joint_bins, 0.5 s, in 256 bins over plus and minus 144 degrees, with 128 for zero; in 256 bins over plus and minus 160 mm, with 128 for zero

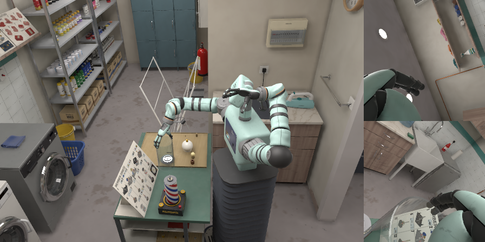R joints 77 43 -43 111 104 -109 78, 443 -44 1320, -1 -1 -100, 83 55 -1, 81, tips 13 -13 102, 18 95 101, 3 94 104. L joints 159 93 -54 126 138 -133 53, 156 257 1711, 81 55 -21, -58 69 -44, 81, tips 13 10 103, 18 -89 104, 3 -90 105. Torso joints 444. Base. Camera 511 1226 2340, -11 -81 -57, -98 18 -6

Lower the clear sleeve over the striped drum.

131 117 127 121 126 129 121 252 128 128 128 128 128 128 128 128 128 128 128 128 129 128 128 128 255 128 128 128 128 128 128 128 128 128 131 128 128 128
